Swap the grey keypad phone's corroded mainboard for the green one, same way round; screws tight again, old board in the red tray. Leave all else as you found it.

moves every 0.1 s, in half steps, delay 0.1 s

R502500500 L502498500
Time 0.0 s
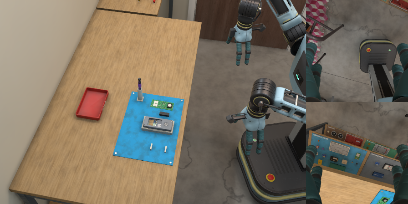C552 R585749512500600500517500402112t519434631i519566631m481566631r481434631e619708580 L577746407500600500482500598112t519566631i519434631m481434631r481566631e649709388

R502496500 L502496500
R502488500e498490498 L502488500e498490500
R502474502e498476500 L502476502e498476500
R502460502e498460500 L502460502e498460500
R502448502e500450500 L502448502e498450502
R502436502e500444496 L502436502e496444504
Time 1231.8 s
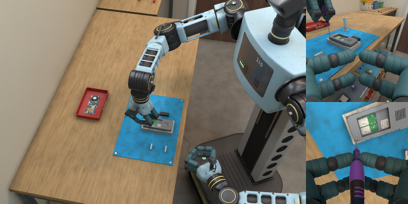C552 R487766434500600497588499452003t518490607i519509607m481505609r481496609e512725507 L535766404458512590590500543003t519510609i519490609m481490609r481510609e631739348

Ri509485486
Ri509485486
Ri509485486
Ri509485486
Ri509485486
Ri509485486
Ri509485486
R500502502498506500500i509485486
R498502504498520500500i509485486
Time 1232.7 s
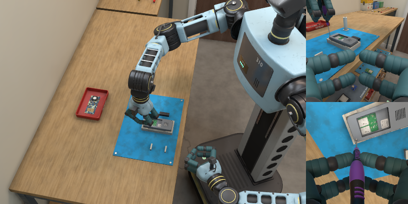C552 R487766434500600497587499451003t518490607i519509607m481505609r481496609e512725507 L535766404458512590590500543003t519510609i519490609m481490609r481510609e631739348

R497502506500534500500i509485486
R495502507500542500500i509485486
R495502507500546500500i509485486
R495502507500548502500i509485486
R497502508500548502500i509485486
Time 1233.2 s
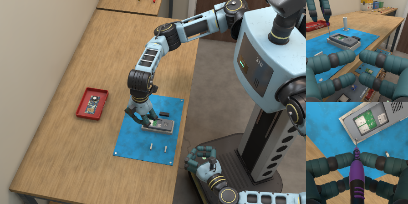C552 R486766435499600497573499432003t518490607i519509607m481505609r481496609e512726507 L535766404458512590590500543003t519510609i519490609m481490609r481510609e631739348

R497502508500548502500i509485486
R497502508498548500500i509485486
R497502508498548500500i509485486
R497502510498548500500i509485486
R497502510500548500500i509485486
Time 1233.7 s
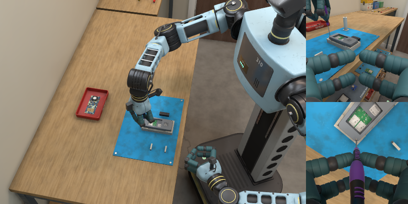C552 R485766436498600498547499412003t518490607i519509607m481505609r481496609e512727508 L535766404458512590590500543003t519510609i519490609m481490609r481510609e631739348

R497502510500548500500i509485486
R499502510500548500500i509485486
R499502508500540502500i509485486
R501502506500528502500i509485486
Ri509485486
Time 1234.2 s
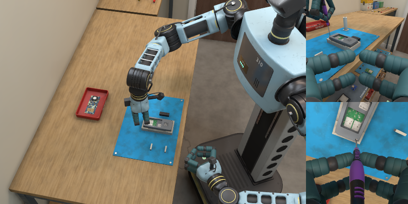C552 R484766437498600498517499402003t518490607i519509607m481505609r481496609e512728508 L535766404458512590590500543003t519510609i519490609m481490609r481510609e631739348

Ri509485486
Ri509485486
Ri509485486
Ri509485486
Ri509485486
Ri509485486
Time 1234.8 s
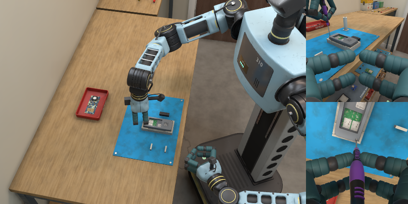C552 R484766438497600499513499401003t518490607i519509607m481505609r481496609e512728508 L535766404458512590590500543003t519510609i519490609m481490609r481510609e631739348

R500496502i509485486
R500490502500498500500i509485486
R502488500500486500500i509485486
R502490498500470500500i509485486
R505494493498434500500i509485486
R509496487498396500500i509485486
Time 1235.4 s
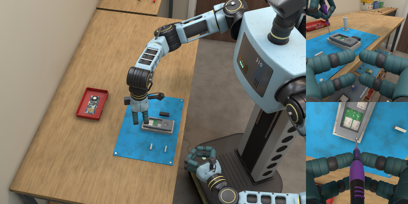C552 R484764437497600499522499403003t518490607i519509607m481505609r481496609e512727508 L534766404458512590590500543003t519510609i519490609m481490609r481510609e632739348

R513496485498368500500i509485486
R517496486500356500500i509485486
R519494490500352500500i509485486
R524496494500350500500i509485486
R524496498500350500500i509485486
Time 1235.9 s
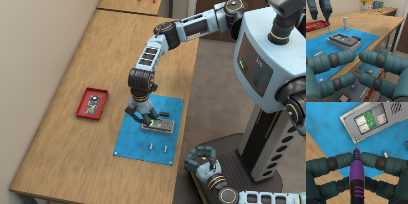C552 R487764434500600497591499458003t518490607i519509607m481505609r481496609e511723507 L534766404458512590590500543003t519510609i519490609m481490609r481510609e632739348

R524496502500350498500i509485486
R523496508500350498500i509485486
R521496512500350498500i509485486e499496508
R520496516498350500500i509485486e497494512
R518496520498350500500i509485486e497496514
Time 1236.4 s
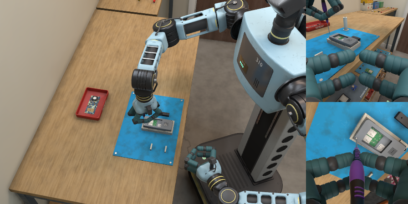C552 R492763435503600499582498557003t518490607i519509607m481505609r481496609e510721509 L534766404458512590590500543003t519510609i519490609m481490609r481510609e632739348

R512498523500350500500i509485486e495488516
R508498525500348500500i509485486
R502500526500348498500i509485486
R500498526500348498500i509485486
R494500525500350498500i509485486
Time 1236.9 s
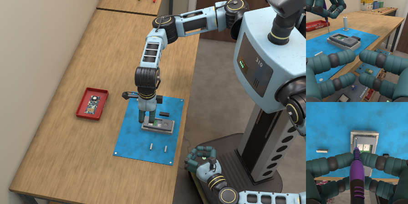C552 R493763439503600502491499600003t518490607i519509607m481505609r481496609e509719513 L534766404458512590590500543003t519510609i519490609m481490609r481510609e632739348

R490498523500350500500i509485486
R486500521500350500500i509485486
R481498518500350500500i509485486
R479498512500350500500i509485486
R477498508500350498500i509485486
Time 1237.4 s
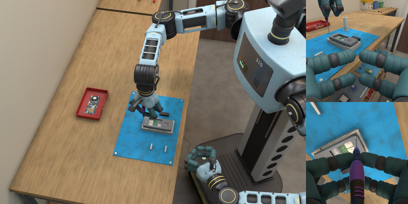C552 R491763443500600504409499542003t518490607i519509607m481505609r481496609e509716515 L534766404458512590590500543003t519510609i519490609m481490609r481510609e632739348

R478498502500348498500i509485486
R478500498498348500500i509485486
R479500492498348500500i509485486
R483498489498354500500i509485486
R489498491500392500500i509485486
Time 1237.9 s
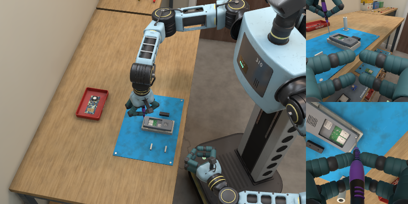C552 R486763442497600502418499442003t518490607i519509607m481505609r481496609e508713515 L534766404458512590590500543003t519510609i519490609m481490609r481510609e632739348

R495498494500438500500i509485486
Ri509485486
Ri509485486
Ri509485486
R500500504500498500500i509485486
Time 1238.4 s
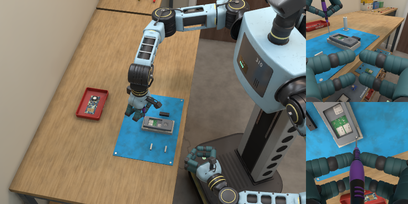C552 R485763441497600501445499416003t518490607i519509607m481505609r481496609e508712514 L534766404458512590590500543003t519510609i519490609m481490609r481510609e632739348

Ri509485486
Ri509485486
R502498502i509485486
R502498502i509485486
Ri509485486
R502498502i509485486
Ri509485486
Ri509485486
Ri509485486
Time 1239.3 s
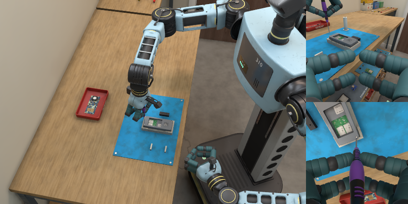C552 R485763441497600501446499416003t518490607i519509607m481505609r481496609e508712514 L534766404458512590590500543003t519510609i519490609m481490609r481510609e632739348

Ri509485486
Ri509485486
Ri509485486
R502500502i509485486
R502504502i509485486
R502508502i509485486
R502510502i509485486
R502508502i509485486
R502508502i509485486
R502506502i509485486
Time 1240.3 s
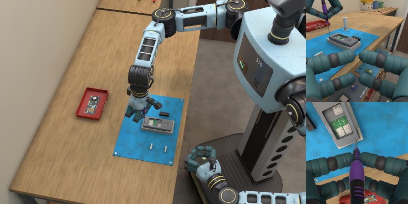C552 R485765441497600501446499416003t518490607i519509607m481505609r481496609e508713514 L534766404458512590590500543003t519510609i519490609m481490609r481510609e632739348

R502506502i509485486
Ri509485486
Ri509485486
Ri509485486
Ri509485486
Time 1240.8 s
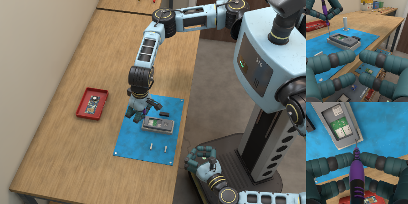C552 R485765441497600501446499416003t518490607i519509607m481505609r481496609e508714514 L535766404458512590590500543003t519510609i519490609m481490609r481510609e632739348

Ri509485486
Ri509485486
Ri509485486
Ri509485486
R500498504i509485486
R500496504i509485486
R500494504i509485486
R502496502i509485486
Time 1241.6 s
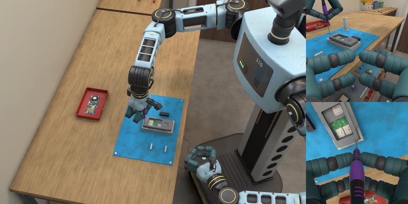C552 R485765441497600501446499416003t518490607i519509607m481505609r481496609e508713514 L534766404458512590590500543003t519510609i519490609m481490609r481510609e632739348

R502500502i509485486
R502504502i509485486
Ri509485486
Ri509485486
Ri509485486
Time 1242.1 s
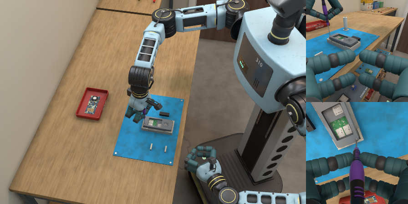C552 R485765441497600501446499416003t518490607i519509607m481505609r481496609e508714514 L535766404458512590590500543003t519510609i519490609m481490609r481510609e632739348

Ri509485486
Ri509485486
Ri509485486
Ri509485486
Ri509485486
R500496502i509485486
R500494502i509485486
Ri509485486
R502498502i509485486
R502502502i509485486
R502504502i509485486
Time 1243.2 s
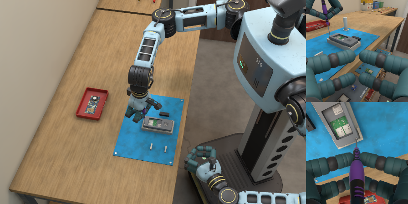C552 R485765441497600501446499416003t518490607i519509607m481505609r481496609e508713514 L534766404458512590590500543003t519510609i519490609m481490609r481510609e632739348

Ri509485486
Ri509485486
Ri509485486
Ri509485486
Ri509485486
Ri509485486
Ri509485486
Ri509485486
Ri509485486
Ri509485486
Ri509485486
Ri509485486
Ri509485486
Ri509485486
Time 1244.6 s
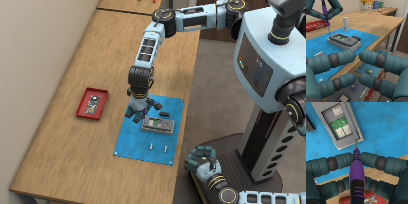C552 R485765441497600501446499416003t518490607i519509607m481505609r481496609e508714514 L534766404458512590590500543003t519510609i519490609m481490609r481510609e632739348

Ri509485486
Ri509485486
Ri509485486
Ri509485486
Ri509485486
Ri509485486
Ri509485486
Ri509485486
Ri509485486
Ri509485486
Ri509485486
Ri509485486
Ri509485486
R502500504500504502500i509485486
R502502504500516502500i509485486
R505502506500530500500i509485486
R505502508500540500500i509485486
R505502508500546500500i509485486
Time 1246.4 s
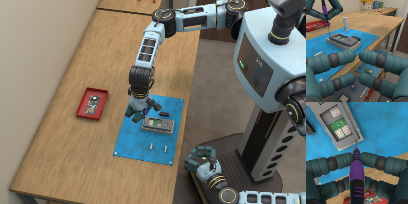C552 R485765441497600501436499423003t518490607i519509607m481505609r481496609e508714514 L535766404458512590590500543003t519510609i519490609m481490609r481510609e632739348

R507502507500548500500i509485486
R507502507500548500500i509485486
R507502507500548500500i509485486
R507502507500548502500i509485486
R509502507500548502500i509485486
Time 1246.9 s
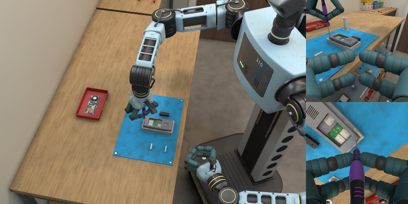C552 R486766442498600502414499448003t518490607i519509607m481505609r481496609e508714515 L535766404458512590590500543003t519510609i519490609m481490609r481510609e631739348

R509502505500548500500i509485486
R509502505500548500500i509485486
R509502505500548500500i509485486
R509502505500548500500i509485486e502514500
R509502505500546500500i509485486
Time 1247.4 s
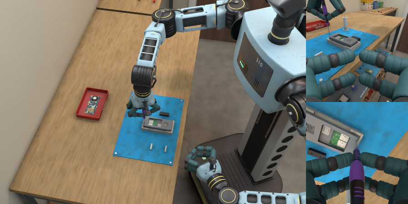C552 R488765443498600503402499479003t518490607i519509607m481505609r481496609e508715516 L535766404458512590590500543003t519510609i519490609m481490609r481510609e631739348

R506502503500532500500i509485486
R504502502500518500500i509485486
Ri509485486
Ri509485486
Ri509485486
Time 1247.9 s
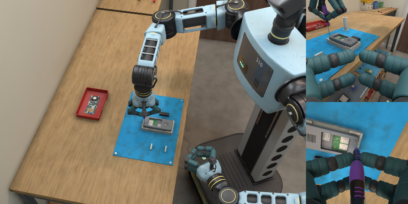C552 R489765443499600503400499493003t518490607i519509607m481505609r481496609e509716516 L535766404458512590590500543003t519510609i519490609m481490609r481510609e632739348

R500502504i509485486
R502502504500510500500i509485486
R504502504500524500500i509485486
R506502503500536500500i509485486
R508502503500544500500i509485486
R508502501500546500500i509485486
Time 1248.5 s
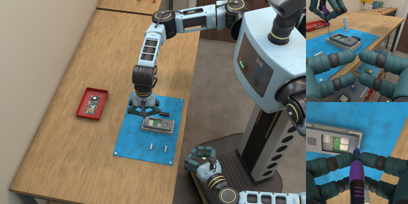C552 R489766443499600503400499506003t518490607i519509607m481505609r481496609e509717516 L535766404458512590590500543003t519510609i519490609m481490609r481510609e632739348

R508502501500548500500i509485486
R508502499500548500500i509485486
R508502499500548500500i509485486
R508502499500548500500i509485486
R508502499500548500500i509485486
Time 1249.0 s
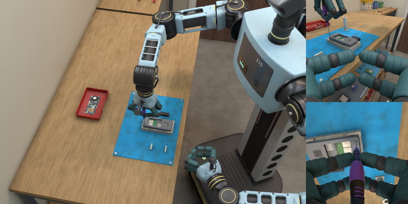C552 R491766443500600503408499538003t518490607i519509607m481505609r481496609e509718515 L535766404458512590590500543003t519510609i519490609m481490609r481510609e631739348

R508502499502548500500i509485486
R508502499502548500500i509485486
R508502497500548500500i509485486
R508502497500548500500i509485486
R506502497500538500500i509485486
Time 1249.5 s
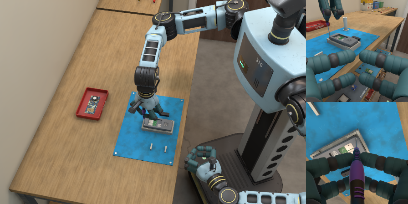C552 R492766442501600503425499566003t518490607i519509607m481505609r481496609e509718515 L535766404458512590590500543003t519510609i519490609m481490609r481510609e631739348

R504502500500524500500i509485486
Ri509485486
Ri509485486
Ri509485486
Ri509485486
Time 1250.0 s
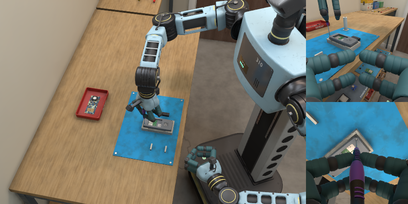C552 R493766442501600503435499576003t518490607i519509607m481505609r481496609e509719514 L535766404458512590590500543003t519510609i519490609m481490609r481510609e631739348

Ri509485486
Ri509485486
R502502502500504500500i509485486
R502502500500516500500i509485486
R504502498500530500500i509485486
R504502498500540498500i509485486
R506502495500546498500i509485486
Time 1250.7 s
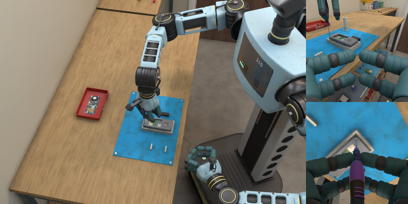C552 R493766441501600502443499582003t518490607i519509607m481505609r481496609e509719514 L535766404458512590590500543003t519510609i519490609m481490609r481510609e631739348

R506502495500548498500i509485486
R504502496500548500500i509485486
R504502496500548500500i509485486
R504502496500548500500i509485486
R503502494500548500500i509485486
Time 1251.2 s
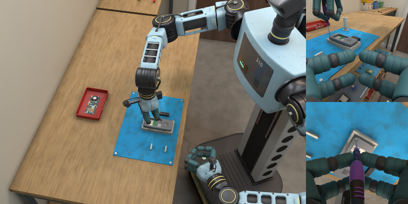C552 R493766440502600502472499596003t518490607i519509607m481505609r481496609e509720513 L535766404458512590590500543003t519510609i519490609m481490609r481510609e631739348

R503502494500548500500i509485486
R501502494500546500500i509485486
R501502494500546500500i509485486
R499502494500548500500i509485486
R499502494500544500500i509485486
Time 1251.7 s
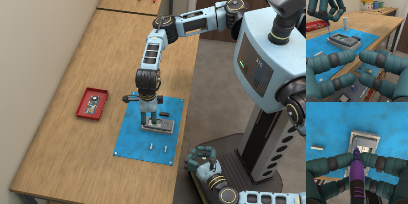C552 R494766438503600501505499600003t518490607i519509607m481505609r481496609e510721512 L535766404458512590590500543003t519510609i519490609m481490609r481510609e631739348

R500502498500532500500i509485486
Ri509485486
Ri509485486
Ri509485486
Ri509485486
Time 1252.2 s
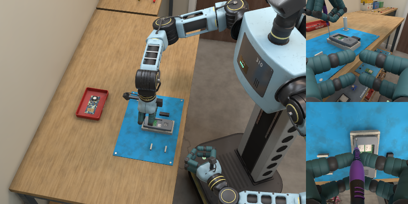C552 R494766437503600501522499598003t518490607i519509607m481505609r481496609e510721511 L535766404458512590590500543003t519510609i519490609m481490609r481510609e631739348

Ri509485486
Ri509485486
Ri509485486
R500502500498508498500i509485486
R500502498498524498500i509485486
R500502496500536498500i509485486
R499502494500544500500i509485486
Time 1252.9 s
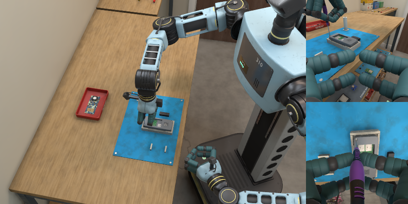C552 R494766437503600500529499596003t518490607i519509607m481505609r481496609e510721511 L535766404458512590590500543003t519510609i519490609m481490609r481510609e631739348

R497502494500546500500i509485486
R497502494500548500500i509485486
R498502496500548500500i509485486
R496502496500548500500i509485486
R496502496498548500500i509485486
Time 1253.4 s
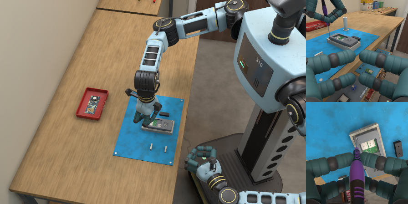C552 R493766436503600500558499582003t518490607i519509607m481505609r481496609e510722509 L535766404458512590590500543003t519510609i519490609m481490609r481510609e631739348

R496502496498548500500i509485486
R496502496498548500500i509485486e503512494
R496502498500548500500i509485486
R494502499500548500500i509485486
R494502499500548500500i509485486
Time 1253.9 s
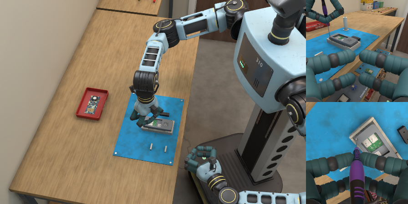C552 R492766435502600498581499558003t518490607i519509607m481505609r481496609e511723508 L535766404458512590590500543003t519510609i519490609m481490609r481510609e632739348

R496502498500538500500i509485486
R498502500i509485486
Ri509485486
Ri509485486
Ri509485486
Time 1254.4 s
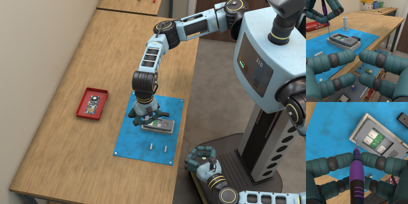C552 R491766434502600498591499541003t518490607i519509607m481505609r481496609e511723508 L535766404458512590590500543003t519510609i519490609m481490609r481510609e632739348

Ri509485486
Ri509485486
Ri509485486
Ri509485486
Ri509485486
R500502502498508500500i509485486
R498502502498522500500i509485486
R496502500498534500500i509485486
R494502501500542500500i509485486
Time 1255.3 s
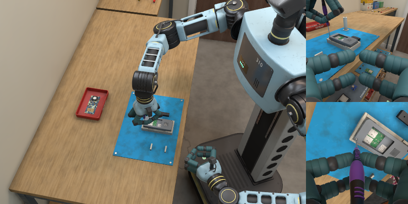C552 R491766434502600498595499533003t518490607i519509607m481505609r481496609e511724508 L535766404458512590590500543003t519510609i519490609m481490609r481510609e631739348

R494502501500546500500i509485486
R492502501500548500500i509485486
R492502503498548500500i509485486
R492502503498548500500i509485486
R492502503498548500500i509485486
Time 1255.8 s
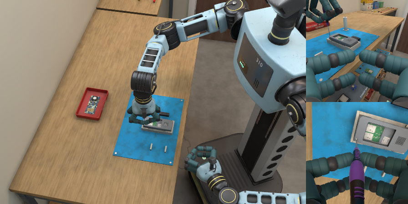C552 R489766434501600497600499501003t518490607i519509607m481505609r481496609e511724507 L535766404458512590590500543003t519510609i519490609m481490609r481510609e632739348

R494502503500548500500i509485486
R494502503500548500500i509485486
R494502503500548500500i509485486
R492502505498548500500i509485486
R492502505498548500500i509485486
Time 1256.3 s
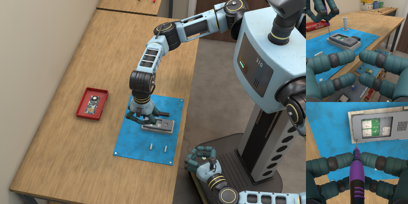C552 R488766434500600497595499468003t518490607i519509607m481505609r481496609e511725507 L535766404458512590590500543003t519510609i519490609m481490609r481510609e631739348

R494502505498540500500i509485486
R496502504500526500500i509485486
Ri509485486
Ri509485486
Ri509485486
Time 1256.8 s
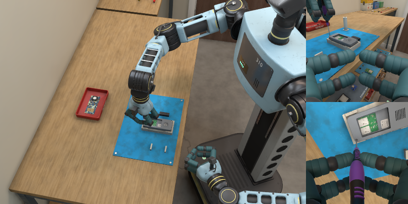C552 R487766434500600497587499451003t518490607i519509607m481505609r481496609e512725507 L535766404458512590590500543003t519510609i519490609m481490609r481510609e632739348

Ri509485486
Ri509485486
R502496502i509485486
R502488502i509485486
R504486500498488500500i509485486
R506488499498472500500i509485486
R512492499498434500500i509485486
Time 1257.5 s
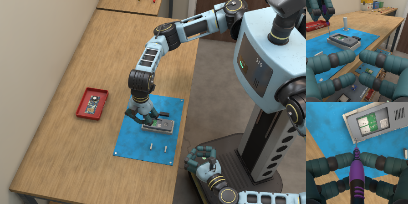C552 R487764434500600497589499454003t518490607i519509607m481505609r481496609e511725507 L534766404458512590590500543003t519510609i519490609m481490609r481510609e632739348

R518496500500398500500i509485486
R522496502500370500500i509485486
R524496504500358500500i509485486
R523496508500354500500i509485486e499492506
R521496514500352500500i509485486e499496508
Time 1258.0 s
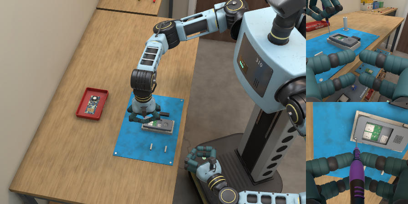C552 R491764434502600498596499527003t518490607i519509607m481505609r481496609e511722508 L534766404458512590590500543003t519510609i519490609m481490609r481510609e632739348

R518496519500352500500i509485486e497492512
R516496521500352500500i509485486
R512496523500352498500i509485486
R506496526500352498500i509485486
R502498526500350498500i509485486
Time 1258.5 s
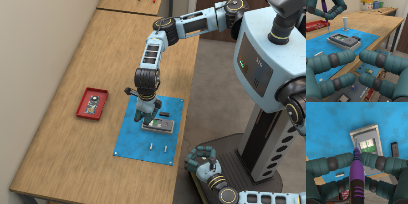C552 R494763437503600501527499596003t518490607i519509607m481505609r481496609e510720511 L534766404458512590590500543003t519510609i519490609m481490609r481510609e632739348

R496498526500350500500i509485486
R492500525500352500500i509485486
R488498521500352500500i509485486
R486498519500352498500i509485486
R481498516500352498500i509485486
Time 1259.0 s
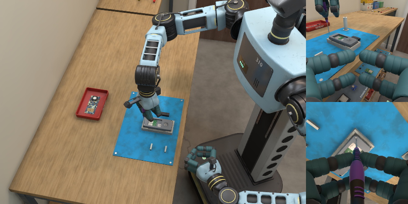C552 R492763442501600503431498572003t518490607i519509607m481505609r481496609e509717514 L534766404458512590590500543003t519510609i519490609m481490609r481510609e632739348

R479498512500352498500i509485486
R478500506498352500500i509485486
R478500502498350500500i509485486
R478498498498350500500i509485486
R479498494500352500500i509485486
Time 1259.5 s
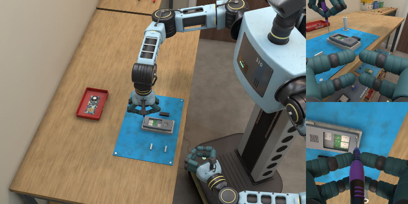C552 R488763443498600502403499477003t518490607i519509607m481505609r481496609e508714515 L534766404458512590590500543003t519510609i519490609m481490609r481510609e632739348

R483498489500356500500i509485486
R489498491500392500500i509485486
Ri509485486
Ri509485486
Ri509485486
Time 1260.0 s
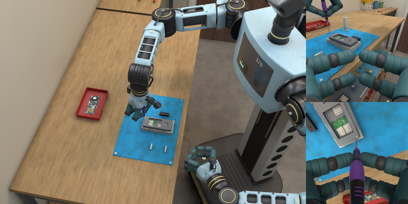C552 R485763441497600501446499416003t518490607i519509607m481505609r481496609e508713514 L534766404458512590590500543003t519510609i519490609m481490609r481510609e632739348

R502500502498498502500i509485486
Ri509485486
Ri509485486
R500498502500500500500i509485486
R500498502i509485486
